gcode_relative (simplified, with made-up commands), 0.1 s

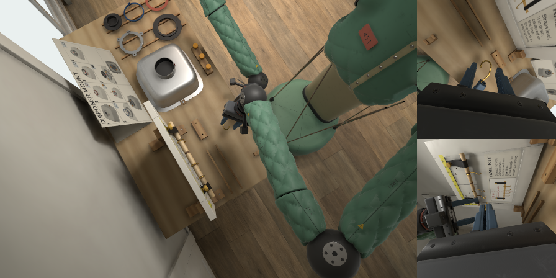R 554 -125 156, 91 33 24, 28 -8 -96, 3. L 588 -84 200, 39 2 -92, 63 -74 25, 42. Base. Camera 768 76 1261, -7 -14 -99, -86 52 -1

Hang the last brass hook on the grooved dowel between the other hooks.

T1 G91 G1 X4.1 Y-0.9 Z2.2 A1.6 B1.7 C-0.5 S0.0
T2 G91 G1 X-0.3 Y5.4 Z5.9 A-0.4 B0.3 C-0.1 S42.3
